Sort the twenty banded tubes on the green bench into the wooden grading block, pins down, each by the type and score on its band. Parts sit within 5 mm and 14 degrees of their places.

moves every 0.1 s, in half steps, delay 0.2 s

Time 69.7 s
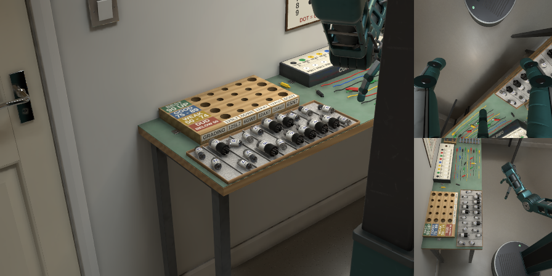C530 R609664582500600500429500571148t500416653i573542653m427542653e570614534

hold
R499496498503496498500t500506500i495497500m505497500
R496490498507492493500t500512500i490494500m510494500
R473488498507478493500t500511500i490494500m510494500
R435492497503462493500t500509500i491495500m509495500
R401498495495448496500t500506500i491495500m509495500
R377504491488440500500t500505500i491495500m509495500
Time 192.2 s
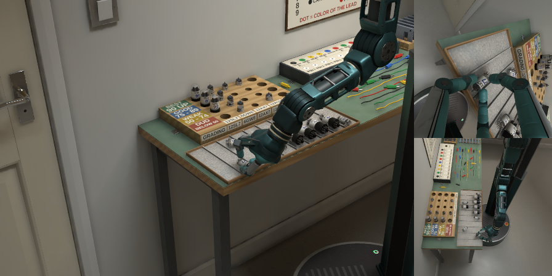C530 R516711579455572553534459585026t500479652i519511652m483510651e600639597

Rt500498501m496502502
Ri501500500m497502501
Rt500501500i499499500m498501501
R501502502t500505500i495497500m503498501
R500504500
R500506500t500501500i498499499m501500500
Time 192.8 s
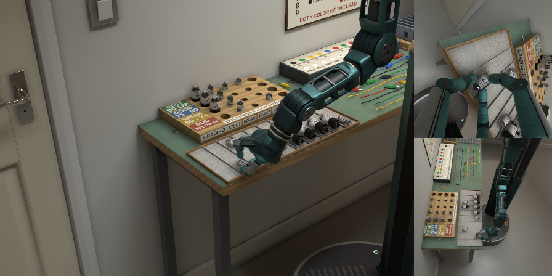C530 R516711579455572553534459585026t500478653i519511653m483510652e600639597

Rt500503498i496498497m504497497
Rt500504497i495497496m506496496
Rt500506498i494497498m507496497
R500498500t500506498
R500488500
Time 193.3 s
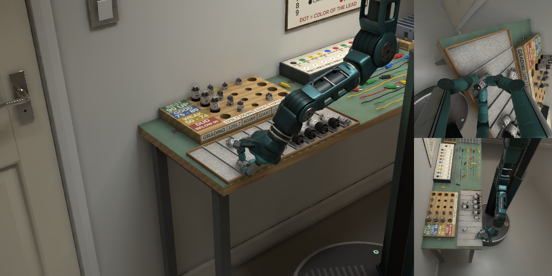C530 R516711579455572553534459585018t500481652i512507650m484509652e600639597

R500462500
R500426500t500503499i502501501m505497498
R493408516511492503500m504498498
R479406539529480506500
R468422559546472507500m505497498
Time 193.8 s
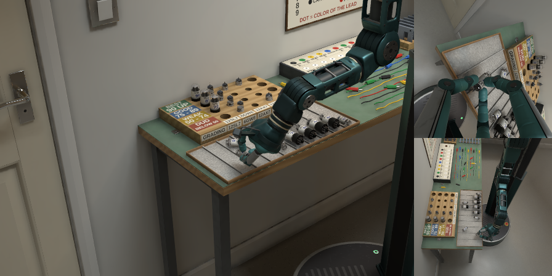C530 R516700579454572553534459585016t500481652i510506650m484509652e602639598

R464442568557466505500t500504498i500500499
R464458571562464502500t500505498i499499499m506497497
R465466570563462499500i498499499m507496497
R469474568561464493500t500505498m508496496
R473478568561464489500
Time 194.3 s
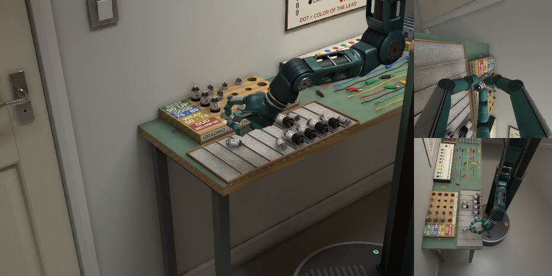C530 R508684594437546562516429568016t500482652i510506650m484509652e606639600

R473482568561464484500
R478488567559466481500m507496497
R480492566558468476500
R482496567558468472500
R485500568555468467500
